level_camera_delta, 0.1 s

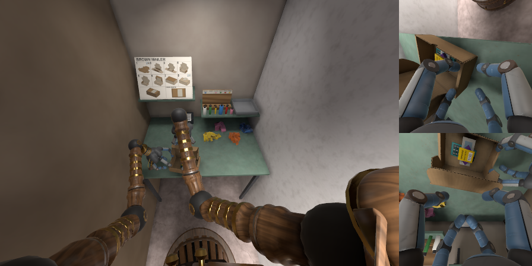R -105 698 606, -1 94 35, -73 -24 64, 61, tips 0 -65 179, 65 0 178, 0 16 172, -12 -1 172. L -240 903 528, 58 81 7, -51 43 -75, 80, tips 0 50 179, 42 12 177, -1 -50 179, -50 0 179. Base. Head -8 47. Camera 973, 0 74 67, 100 0 0

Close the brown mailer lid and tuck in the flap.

R500501501500500500501t500500500i500500500m500500500r500500500 L501511500500500500501t500500500i506497502m500499500r500500500 B500500500
